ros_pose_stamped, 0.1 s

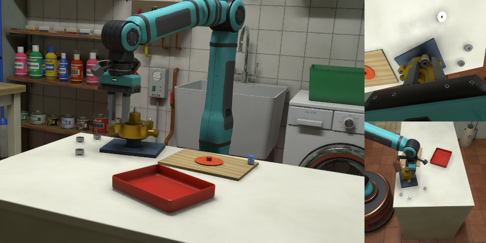R 576 -30 101, 0 0 -100, 16 -99 0, 31. Camera 1495 763 351, -83 -52 -21, -54 84 6
pose: {position: {x: 0.5763, y: -0.0304, z: 0.1012}, orientation: {x: 0.997, y: 0.080, z: 0.001, w: 0.001}}
gripper: {position: 0.0306}

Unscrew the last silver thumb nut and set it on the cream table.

pose: {position: {x: 0.5763, y: -0.0300, z: 0.1016}, orientation: {x: 0.991, y: 0.131, z: -0.002, w: 0.001}}
